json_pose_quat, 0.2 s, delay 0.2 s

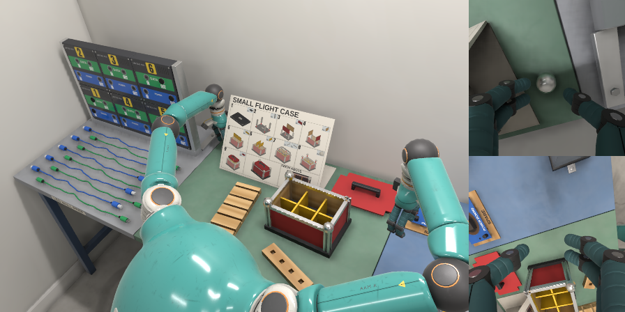R 498 -269 248, 0 0 -100, -100 0 0, 45, tips 0 -32 145, 12 30 146, -12 30 147. L 573 566 48, 0 -2 -100, 14 99 -2, 41, tips 0 30 146, 12 -29 146, -12 -29 147. Base. Camera -223 -549 1124, 46 61 -65, 73 -68 -12
{"right": {"position": [0.498, -0.269, 0.248], "rotation": [0.002, 0.707, -0.708, 0.000], "gripper": 0.045, "thumb": [0.000, -0.032, 0.145], "index": [0.012, 0.030, 0.146], "middle": [-0.012, 0.030, 0.147]}, "left": {"position": [0.573, 0.566, 0.048], "rotation": [0.000, 0.070, 0.997, -0.012], "gripper": 0.041, "thumb": [0.000, 0.030, 0.146], "index": [0.012, -0.029, 0.146], "middle": [-0.012, -0.029, 0.147]}, "base": [0.000, 0.000, 0.000]}

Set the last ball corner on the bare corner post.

{"right": {"position": [0.498, -0.269, 0.247], "thumb": [0.000, -0.031, 0.145], "index": [0.012, 0.031, 0.146]}, "left": {"position": [0.574, 0.566, 0.021], "thumb": [0.000, 0.029, 0.146], "index": [0.012, -0.028, 0.146]}}
